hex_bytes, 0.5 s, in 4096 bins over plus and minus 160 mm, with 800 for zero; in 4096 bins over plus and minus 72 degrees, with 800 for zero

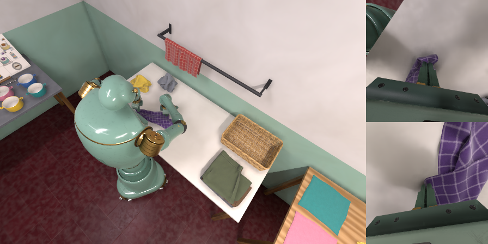R -67 1275 828, 1 100 1, 0 1 -100, 2. L -289 1209 824, -1 100 0, 12 0 99, 2. Base. Camera 1288, 5 86 51, 100 -6 0

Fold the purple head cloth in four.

8188066FF800800800F7C7F48127198017FC6F3FFF800800800
